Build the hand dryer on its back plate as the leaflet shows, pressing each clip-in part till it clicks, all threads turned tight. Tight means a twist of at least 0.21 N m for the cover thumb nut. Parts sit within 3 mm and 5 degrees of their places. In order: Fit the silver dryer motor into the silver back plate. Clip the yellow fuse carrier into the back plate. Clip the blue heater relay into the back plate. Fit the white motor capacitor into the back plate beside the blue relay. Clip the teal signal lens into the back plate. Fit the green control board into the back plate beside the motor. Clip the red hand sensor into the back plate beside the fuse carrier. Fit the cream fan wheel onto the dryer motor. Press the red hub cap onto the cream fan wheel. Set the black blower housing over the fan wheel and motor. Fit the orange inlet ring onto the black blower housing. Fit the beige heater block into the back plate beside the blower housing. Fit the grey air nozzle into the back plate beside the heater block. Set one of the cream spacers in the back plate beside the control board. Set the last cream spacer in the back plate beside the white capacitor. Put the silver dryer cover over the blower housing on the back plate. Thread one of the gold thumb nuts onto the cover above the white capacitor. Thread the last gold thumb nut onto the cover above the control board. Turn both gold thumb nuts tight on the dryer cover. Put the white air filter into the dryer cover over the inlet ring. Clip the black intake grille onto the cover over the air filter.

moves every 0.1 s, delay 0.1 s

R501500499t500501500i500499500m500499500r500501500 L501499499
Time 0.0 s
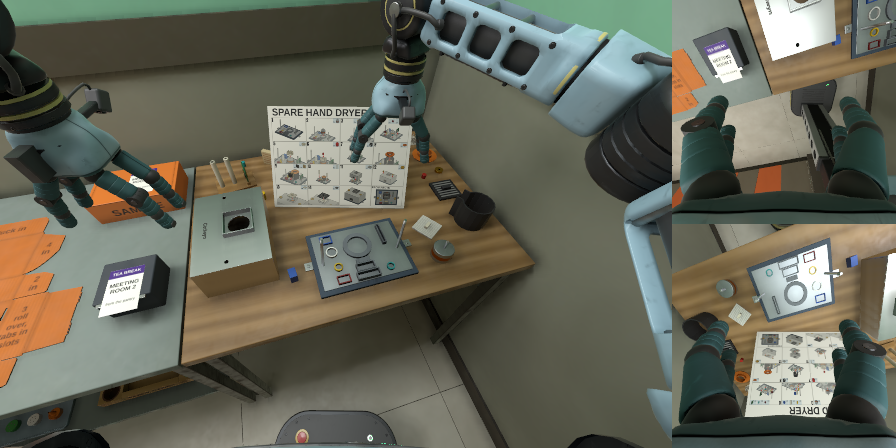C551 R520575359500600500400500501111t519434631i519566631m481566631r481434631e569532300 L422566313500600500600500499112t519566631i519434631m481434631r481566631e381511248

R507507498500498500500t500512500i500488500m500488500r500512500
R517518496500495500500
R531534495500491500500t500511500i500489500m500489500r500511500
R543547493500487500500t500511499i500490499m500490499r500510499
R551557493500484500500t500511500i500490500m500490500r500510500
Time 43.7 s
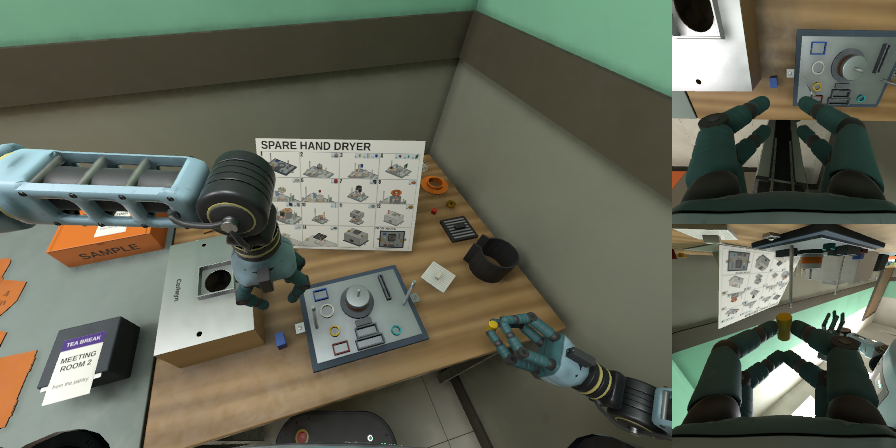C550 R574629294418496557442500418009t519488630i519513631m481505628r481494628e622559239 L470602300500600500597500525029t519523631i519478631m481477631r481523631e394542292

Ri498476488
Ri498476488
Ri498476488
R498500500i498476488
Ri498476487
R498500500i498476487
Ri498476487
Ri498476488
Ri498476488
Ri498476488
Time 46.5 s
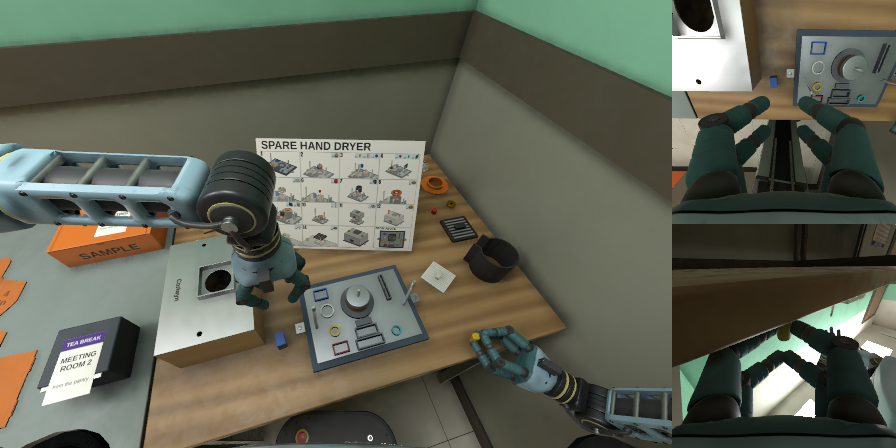C550 R574650294418496558442500418009t519488630i519513630m481505628r481494628e615576250 L470602300500600500597500525029t519523631i519478631m481477631r481523631e394542292

R500507499i498477488
R500506499i498477487
Ri498476487
R499499499i498477488
Rt501514494i497477488
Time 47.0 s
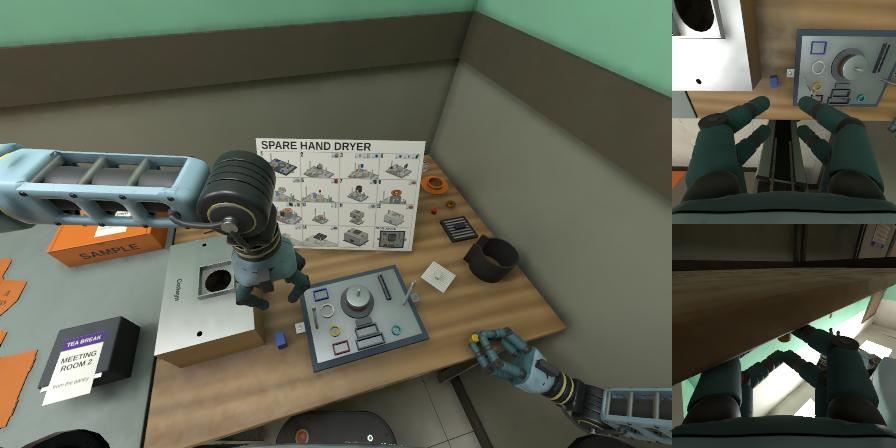C550 R574651294418496558442500418009t518487630i519513630m481505628r481494628e615578251 L470602300500600500597500525029t519523631i519478631m481477631r481523631e394543292

Ri497477488
Ri497477488
Ri497477488
Ri497477488
Rt500511496i498482492m500488494r500512494
Rt500504499i499494498m500496498r500504498
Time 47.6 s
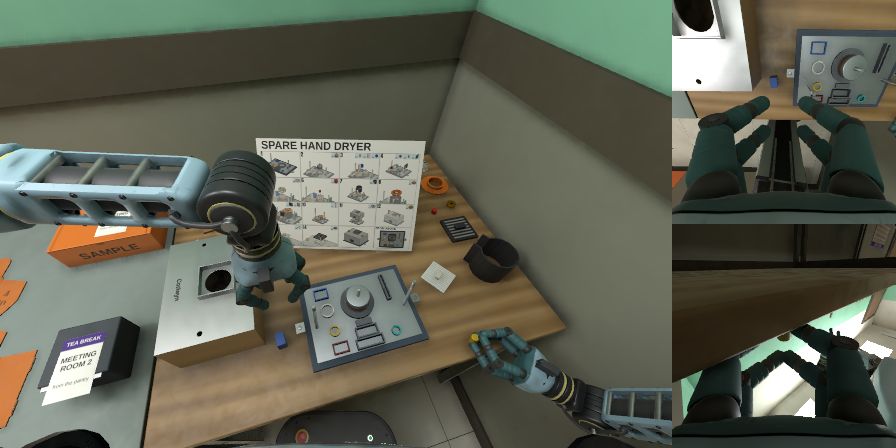C550 R574651294418496558442500418009t519487630i519513630m481505628r481494628e615578251 L470602300500600500597500525029t519523631i519478631m481477631r481523631e394542292

Rt500499500i500501500m500501500r500499500
Rt500497500i500503500m500503500r500497500
R499499500t500495500i500505500m500505500r500495500
R499499500t500491500i500509500m500512501r500489501
Rt500493500i500506500m500512502r500488502
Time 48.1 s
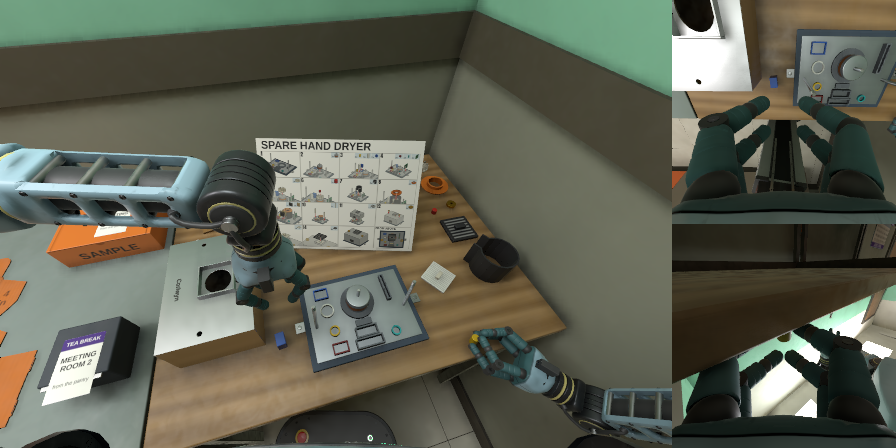C550 R574651294418496558442500418021t519481631i519518631m481511629r481489629e615578251 L470602300500600500597500525029t519523631i519478631m481477631r481523631e394542292

Rt500496500m500510502r500490502
Rm500506501
Rm500504501r500496501
hold
R499499499
R501498498
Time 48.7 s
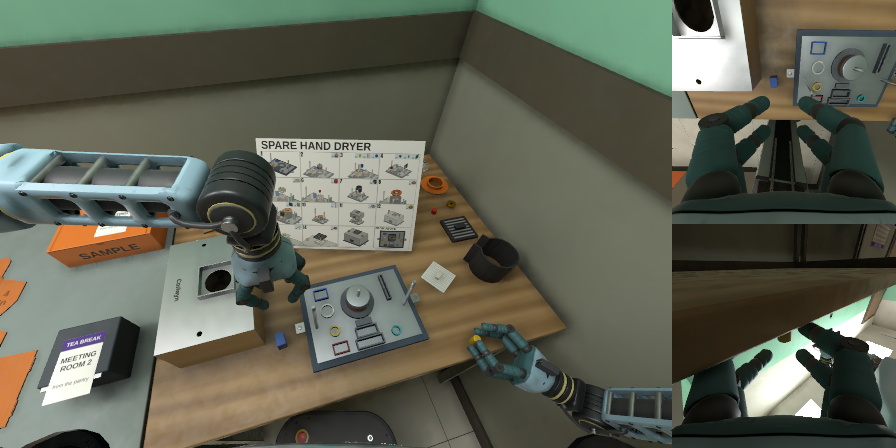C550 R574651294418496558442500418028t519477631i519522631m481522631r481478631e615578251 L470602300500600500597500525029t519523631i519478631m481477631r481523631e394542292

R507497493
R514495489501500500500
R516486487
R513475489
R508466493
